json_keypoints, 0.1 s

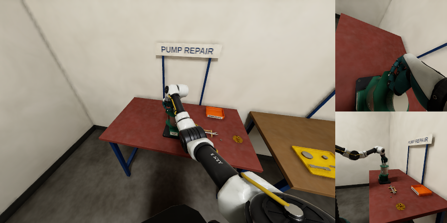R 686 -287 222, -1 0 -100, 93 35 -1, 0, tips 16 36 105, 19 57 108, 7 44 65, -10 41 58, -21 40 53. Base. Camera 74 -37 733, 73 -30 -62, -38 -92 0
{"arm": {"points": [686.8, -287.2, 342.0, 676.6, -290.8, 222.1, 695.3, -283.7, 222.0], "thumb": [16.4, 36.1, 104.8], "index": [18.5, 56.5, 107.7], "middle": [6.6, 43.8, 65.0], "ring": [-9.5, 41.0, 57.6], "little": [-21.3, 40.0, 52.8]}, "base": [0.0, 0.0, 0.000]}

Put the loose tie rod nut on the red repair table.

{"arm": {"points": [686.3, -287.7, 345.6, 676.1, -291.3, 225.6, 694.8, -284.2, 225.5], "thumb": [21.0, 59.5, 89.9], "index": [24.8, 32.7, 88.1], "middle": [6.6, 44.8, 63.2], "ring": [-10.1, 41.6, 56.5], "little": [-21.1, 40.5, 52.0]}}
